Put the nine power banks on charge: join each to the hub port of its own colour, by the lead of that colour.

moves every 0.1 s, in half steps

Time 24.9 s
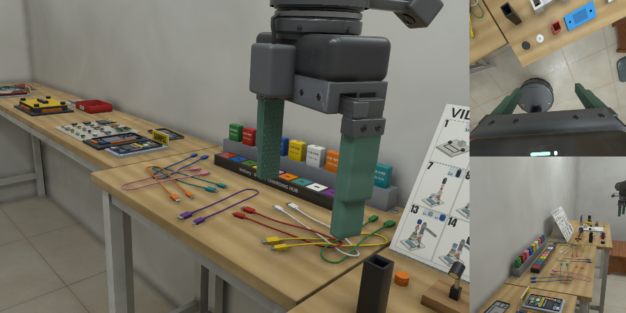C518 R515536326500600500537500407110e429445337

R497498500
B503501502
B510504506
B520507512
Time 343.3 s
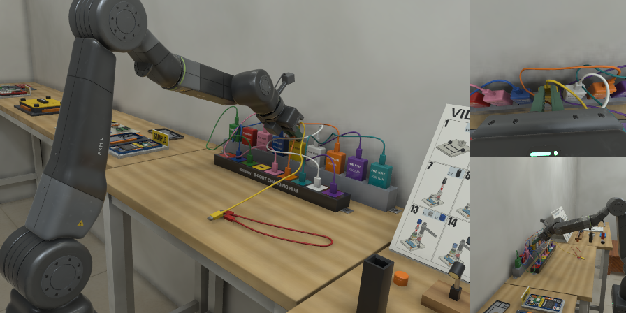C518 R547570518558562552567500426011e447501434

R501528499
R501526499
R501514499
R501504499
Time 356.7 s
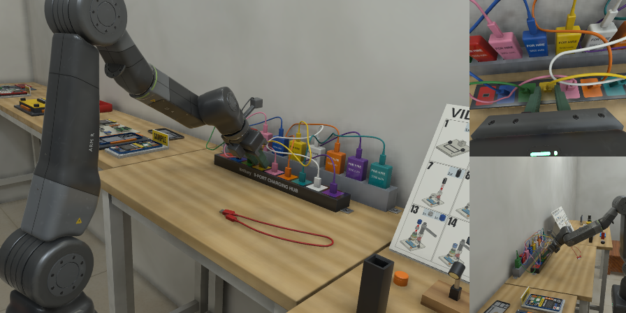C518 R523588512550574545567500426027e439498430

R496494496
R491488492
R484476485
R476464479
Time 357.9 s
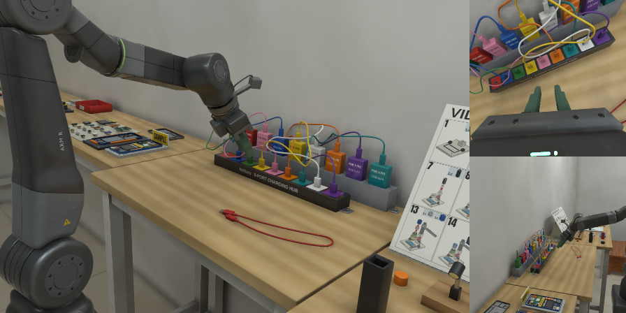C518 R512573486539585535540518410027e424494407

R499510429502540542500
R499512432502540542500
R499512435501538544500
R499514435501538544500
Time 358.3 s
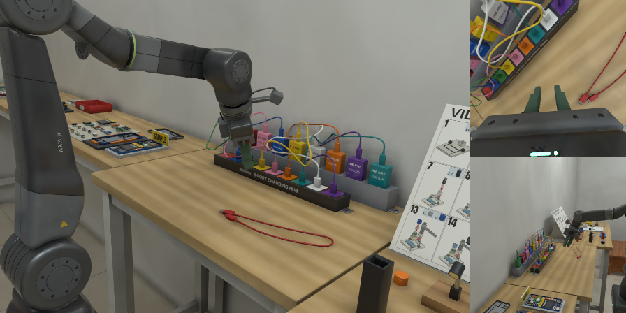C518 R512576472519594528505528404027e425494407

R500514438504538544500
R498514439504536544500
R498514442504534547500
R497514444505534548500
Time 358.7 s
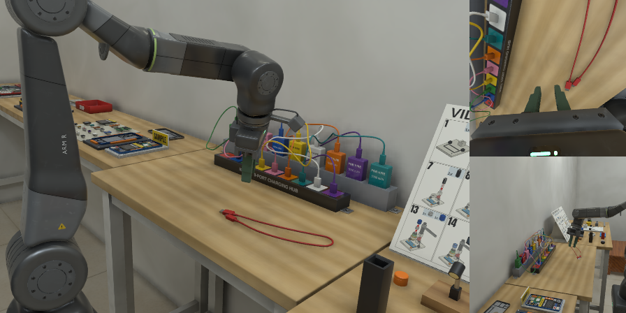C518 R512579459494595530470527408027e431494410

R499514445507532546500
R497516446507530546500
R497516449508528548500
R498516452510528549500
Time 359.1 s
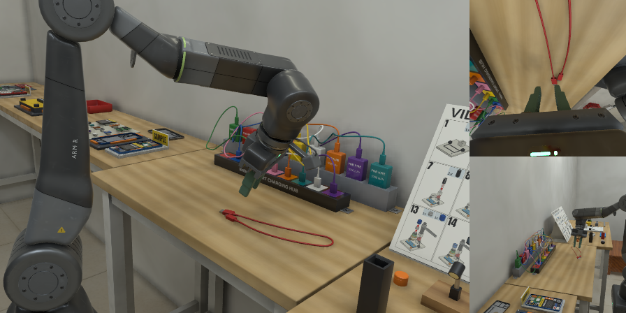C518 R511582447469586540442516420027e442496412

R498518458511524545500
R494520465511518542500
R493520475507512534500
R495526482502508521500
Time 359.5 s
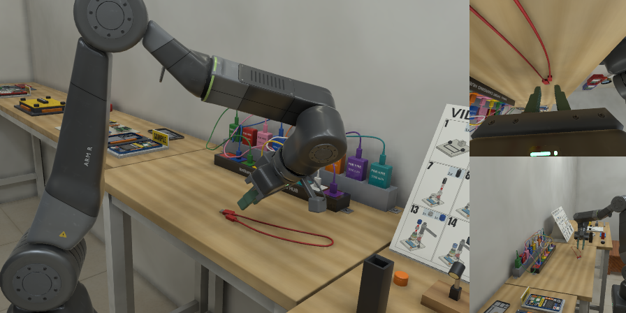C518 R511587440452572550430503429027e455499411

R494524489499504513500
R496514496
R497508500
R499504501
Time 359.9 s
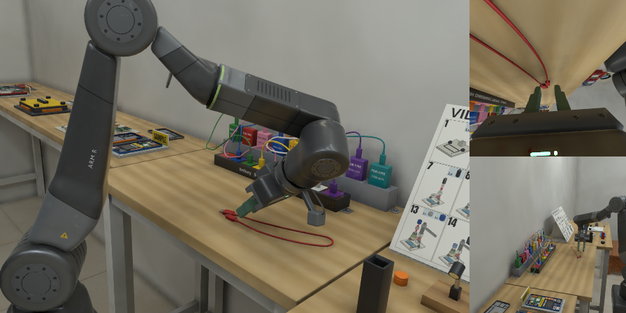C518 R510590439450570550429500430027e459500411

R499502501
hold
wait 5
R497500503
hold
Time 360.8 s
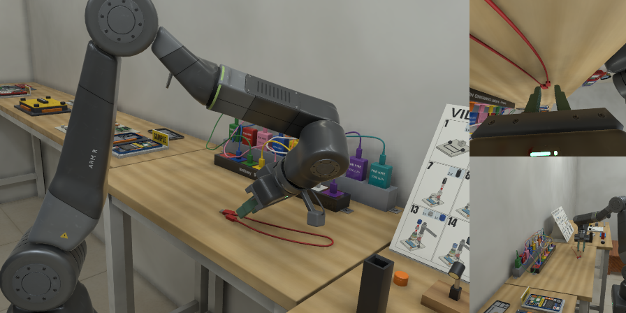C518 R510591440450571550429500430027e459500411

hold
hold
R499498499500500500496
hold
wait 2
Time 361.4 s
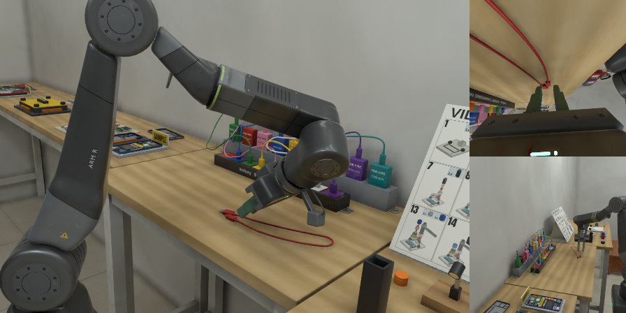C518 R510590440450571550429500430023e459500411

R492502506
R480508517
R472512526
R469512528500502500500
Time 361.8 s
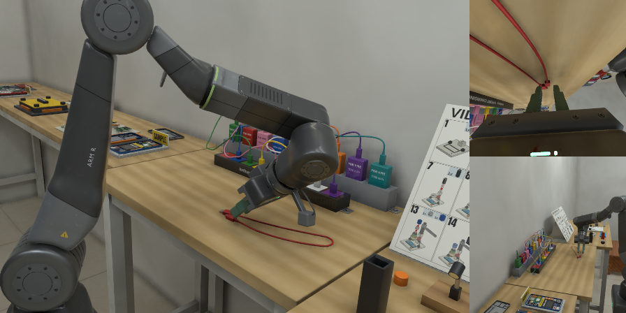C518 R506592443450570550429500430023e457500412

R473514524
R478514518
R488514511
R493512505
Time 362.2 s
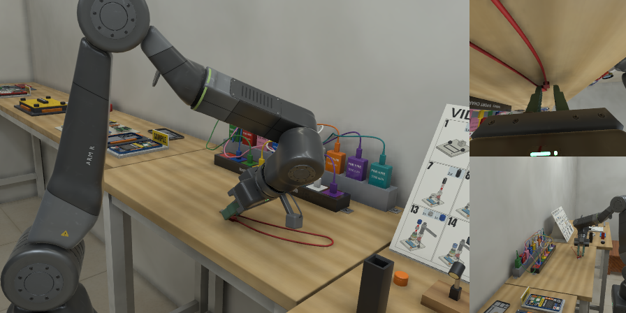C518 R502596447450570551428500430023e455499413

R497512500
R499510499
R499508499
hold
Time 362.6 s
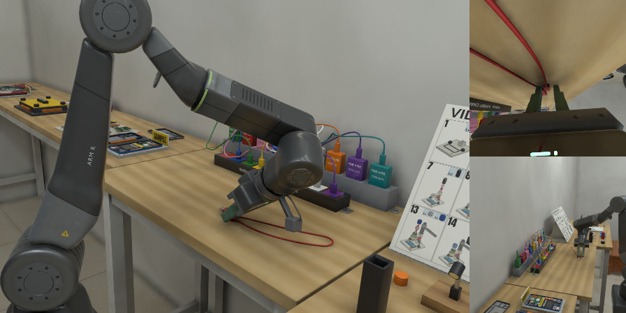C518 R502597447450570551429501430023e456500413

hold
R499504499497502500477
R499502499
R499502499497500500500
hold
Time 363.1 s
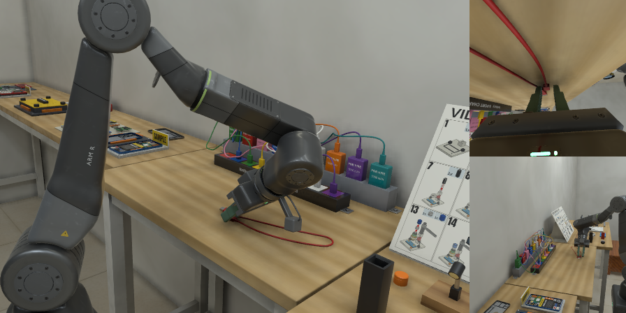C518 R502596447451570551428501430019e456499413

hold
hold
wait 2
R500494500
R500486500
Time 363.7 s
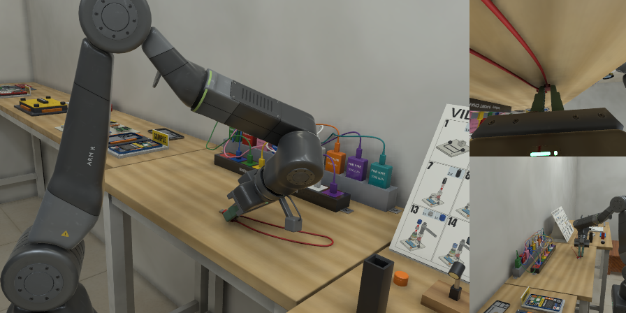C518 R502596447450570551428500430011e456499413

R499474501
R497468503500500497500
R499462516499494489500
R502460531499486477500
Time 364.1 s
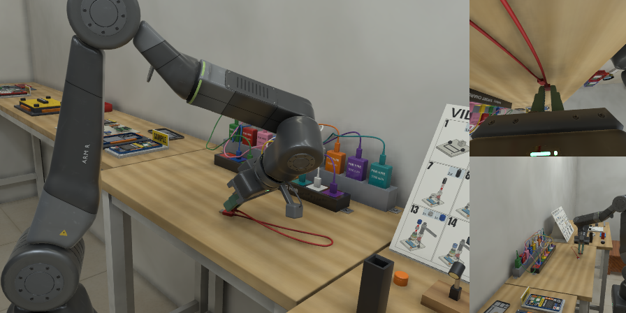C518 R502590448452572550430502429011e451498412

R504462547494476465500
R506468559491470457500
R508472572492468452500
R510472576492466452500
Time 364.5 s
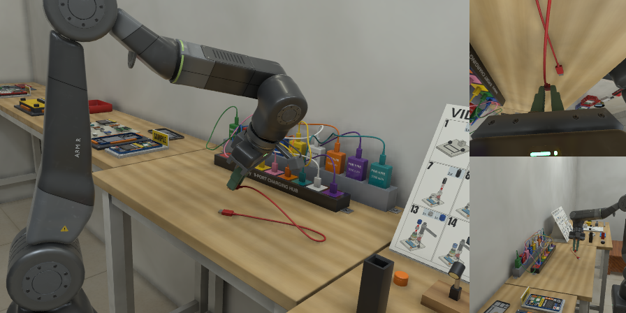C518 R504583461467587537449516416011e440496414

R510472582495464452500
R512472589496464453500
R510472593498464452500
R512474597498464452500
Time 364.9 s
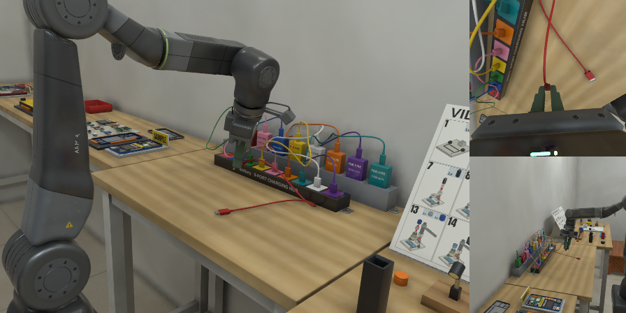C518 R506577479492596527481525405011e435495416

R511474601500464452500
R512474606502464453500
R514472610502464453500
R513472614502464453500
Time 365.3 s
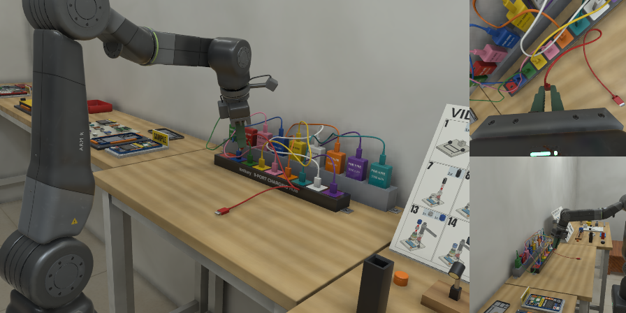C518 R509571502518594528517525405011e434496422

R515472618503462452500
R515474621503462452500
R515476624503464452500
R515480624505466453500
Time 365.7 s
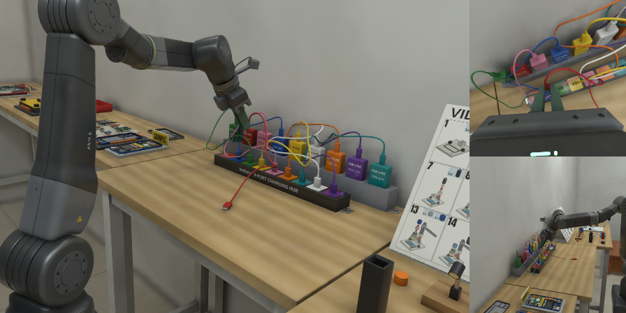C518 R512565529541583537550514414011e436499433

R514484613503468457500
R515494594501474466500
R515504567502484480500
R513514542501494493500
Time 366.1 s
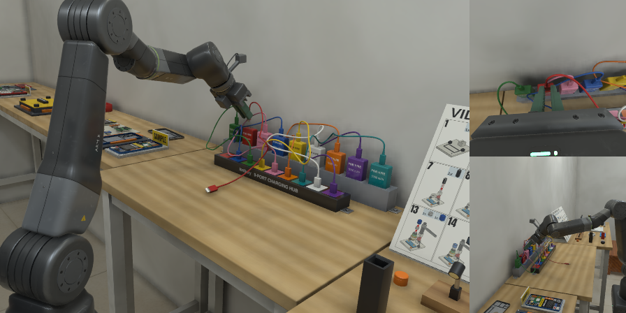C518 R515564550552571547567500426011e438503445

R508512518
R503506503
R500504497
hold
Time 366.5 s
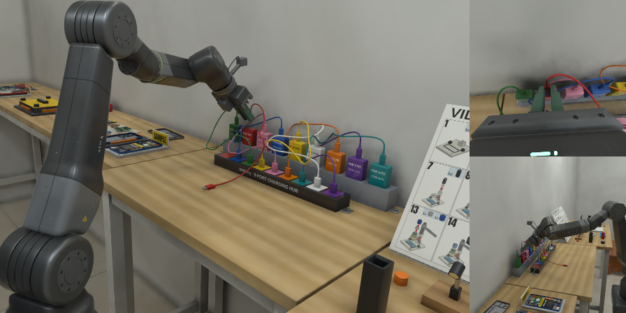C518 R515566553552571548567500426011e439504448

hold
hold
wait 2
R501498496
hold
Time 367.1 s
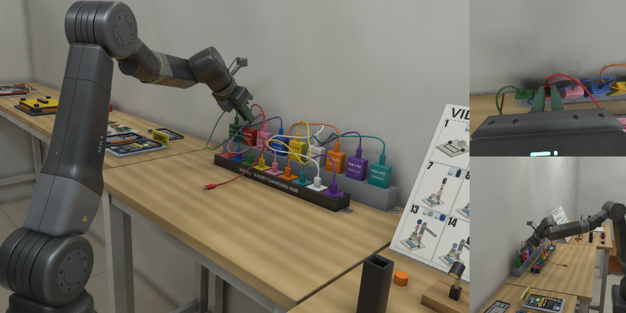C518 R516566553552571548567500426011e439504448

R501498496
hold
hold
hold
R500506497
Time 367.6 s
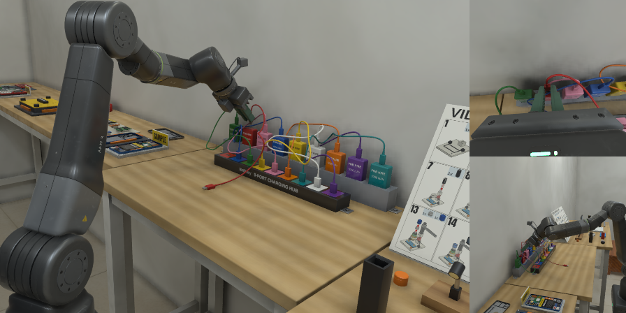C518 R516566553552571548567500426011e440504448

R500512497
R500514497
R500512497
R500510497
